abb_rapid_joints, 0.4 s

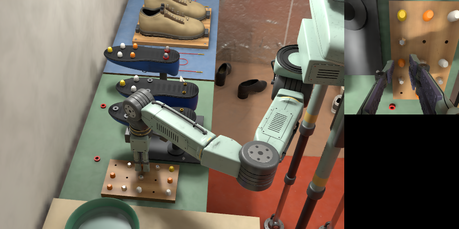R joints -77 94 88 111 -95 -91 -35, 661 170 806, 0 0 -100, -2 100 0, 30. Torso joints 600. Base. Camera 467 1027 1869, 9 -71 -70, -99 -12 0
MoveAbsJ [-76.7,94.0,87.7,110.6,-94.6,-90.8,-34.9], vmax, fine, tool0;
g_MoveTo 30.2;
Set_torso [599.7];
Set_base [0.0,0.0,0.0];

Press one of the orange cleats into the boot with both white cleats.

MoveAbsJ [-76.7,93.3,88.5,110.7,-93.6,-90.2,-35.0], vmax, fine, tool0;
Set_base [-0.1,0.1,0.0];
